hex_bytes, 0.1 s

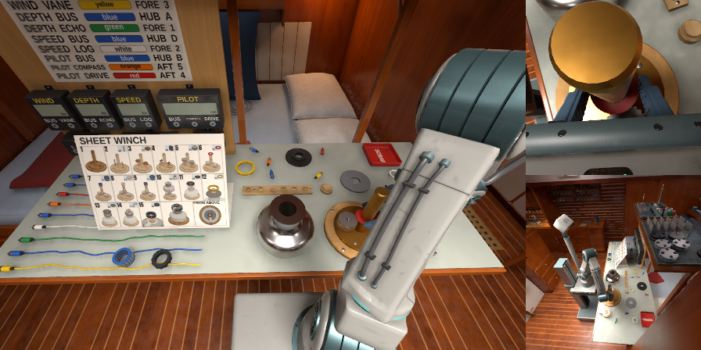R 306 553 354, -60 79 15, 24 0 97, 59. Base. Head -1 47. Camera 646, 0 73 68, 100 0 0

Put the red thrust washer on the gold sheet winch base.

8008008008007F68015DB800800800800800
